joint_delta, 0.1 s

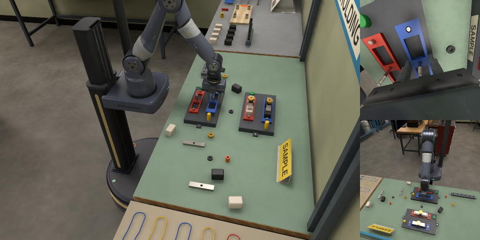R joints -3 39 105 0 37 93, 441 23 893, 0 0 -100, 100 0 0, 46. Torso joints 546. Base. Camera 631 -1111 1816, -23 70 -67, 96 26 -6

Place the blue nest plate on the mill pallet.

R500516501500482500490 B500500500
